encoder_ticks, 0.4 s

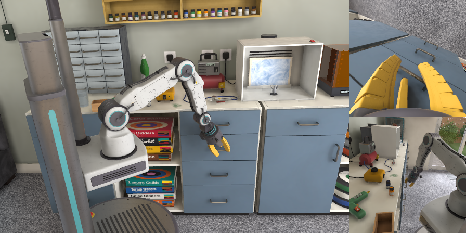R joints 1 61 105 -15 -92, 589 -7 236, 49 -1 -87, -87 -3 -49, 47. Torso joints 252. Camera -202 -1026 987, 42 82 -40, 88 -48 -5
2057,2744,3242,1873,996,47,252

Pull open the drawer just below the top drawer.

2060,2802,3212,1851,996,50,252
